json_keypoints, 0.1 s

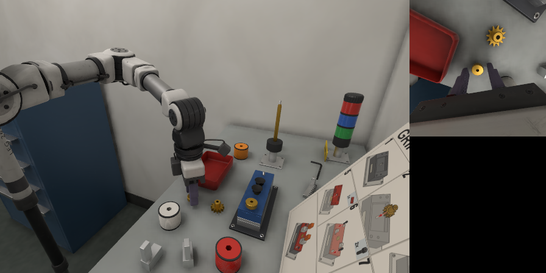R 628 -10 23, 0 0 -100, 9 -100 0, 40. Base. Camera 594 -459 409, 14 89 -44, 99 -17 -2
{"arm": {"points": [627.6, -10.5, 143.0, 625.3, 20.0, 23.1, 630.7, -40.1, 22.9]}, "base": [0.0, 0.0, 0.000]}

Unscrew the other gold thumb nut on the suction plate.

{"arm": {"points": [631.1, -13.4, 166.4, 632.8, 17.1, 46.6, 630.2, -43.2, 46.3]}}
